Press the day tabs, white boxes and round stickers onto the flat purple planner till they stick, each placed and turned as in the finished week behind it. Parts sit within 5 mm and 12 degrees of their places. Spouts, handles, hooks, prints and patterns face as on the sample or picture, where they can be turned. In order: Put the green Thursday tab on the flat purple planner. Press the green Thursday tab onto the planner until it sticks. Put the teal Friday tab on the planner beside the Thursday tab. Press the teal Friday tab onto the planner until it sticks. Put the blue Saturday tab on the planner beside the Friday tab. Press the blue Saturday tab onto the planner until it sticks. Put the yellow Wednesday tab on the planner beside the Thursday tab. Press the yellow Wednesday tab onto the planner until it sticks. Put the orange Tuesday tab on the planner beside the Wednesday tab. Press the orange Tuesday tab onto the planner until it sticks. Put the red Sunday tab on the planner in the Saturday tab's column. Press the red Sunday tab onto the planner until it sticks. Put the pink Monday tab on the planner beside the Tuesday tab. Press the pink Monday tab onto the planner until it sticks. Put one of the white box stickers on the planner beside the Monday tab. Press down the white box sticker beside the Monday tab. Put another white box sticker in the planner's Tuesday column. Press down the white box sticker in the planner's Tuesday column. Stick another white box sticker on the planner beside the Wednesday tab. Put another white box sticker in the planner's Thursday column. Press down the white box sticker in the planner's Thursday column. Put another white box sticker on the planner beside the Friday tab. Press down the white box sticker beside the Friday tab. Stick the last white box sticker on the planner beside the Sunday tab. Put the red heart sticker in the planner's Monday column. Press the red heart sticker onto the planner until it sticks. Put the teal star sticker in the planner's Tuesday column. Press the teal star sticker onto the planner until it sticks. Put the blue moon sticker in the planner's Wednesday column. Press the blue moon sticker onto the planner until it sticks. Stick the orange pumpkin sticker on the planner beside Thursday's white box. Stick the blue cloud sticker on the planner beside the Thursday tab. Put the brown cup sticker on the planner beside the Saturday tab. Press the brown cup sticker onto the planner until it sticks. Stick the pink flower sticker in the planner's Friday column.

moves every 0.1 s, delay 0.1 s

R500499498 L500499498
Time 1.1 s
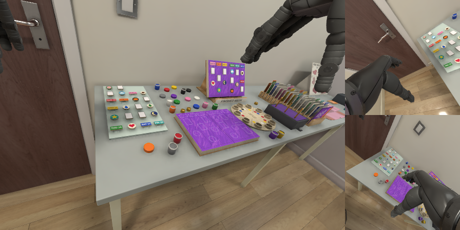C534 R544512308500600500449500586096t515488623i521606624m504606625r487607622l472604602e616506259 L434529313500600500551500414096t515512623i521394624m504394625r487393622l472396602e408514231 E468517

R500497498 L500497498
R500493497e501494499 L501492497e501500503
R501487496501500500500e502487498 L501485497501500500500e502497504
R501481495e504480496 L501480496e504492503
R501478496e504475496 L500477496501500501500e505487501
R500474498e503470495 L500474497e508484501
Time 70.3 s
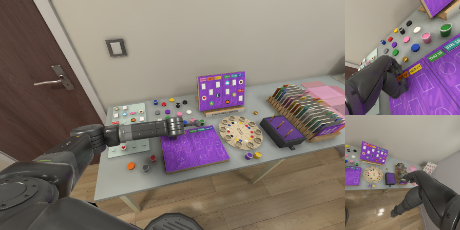C546 R604519289500600500534500594096t515488623i521606624m504606625r487607622l472604602e607500194 L498660362500600498521498402005t518468607i518440608m506456568r490459560l478460555e426604318 E520546

Lt500502500i500498500
Lt500503500i499497500
Lt500502500i499496500m500500502r500500502l500500501
L499499500m500501504r500501503l500500502
L499497500m500501505
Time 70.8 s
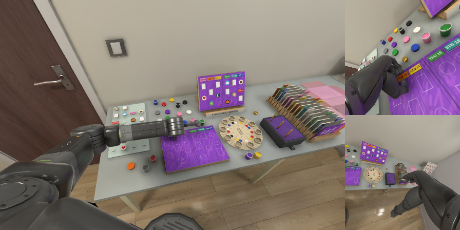C546 R604519289500600500534500594096t515488623i521606624m504606625r487607622l472604602e607500194 L498660362500600498521498402010t517471606i518436608m506456570r490459562l478460556e426605318 E520546

L499494500m500500504r500501503l500500502
L500491498498500500500r500500502
L501493492496500499500r500500502
L502496487494500499500m500500501
L501501488r500500501l501501501
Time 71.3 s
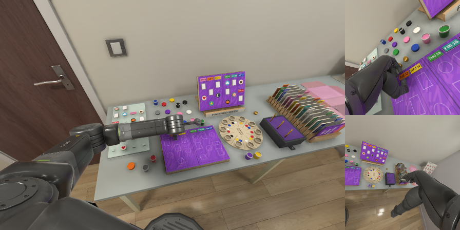C546 R604519289500600500534500594096t515488623i521606624m504606625r487607622l472604602e607500194 L499657359501600493521493402010t517471606i517435608m506456574r490460565l478460558e426604318 E520546

L500503493
L500506498
L500506500
L499506500
L499505499
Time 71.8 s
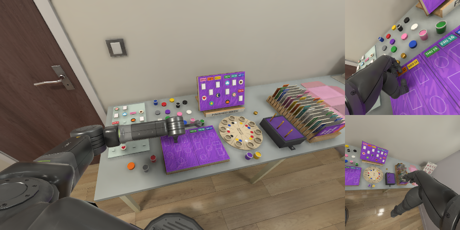C546 R604519289500600500534500594096t515488623i521606624m504606625r487607622l472604602e607500195 L499659357501600492521492403010t517471606i518436607m506457574r490460566l479461559e426605317 E520546

hold
L499504499499500500500
hold
Li500499502
hold
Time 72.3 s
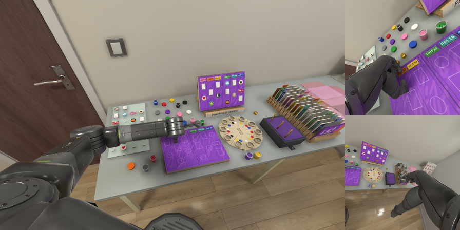C546 R604519289500600500534500594096t515488623i521606624m504606625r487607622l472604602e607500195 L499659358502600492521492403009t517471606i518436607m506457574r490460566l479461559e426605317 E520546

L499500499
L499495499i499498502
L492489502i499498502
L479484507i499499500e481487502
L464485511i500501499e469484499
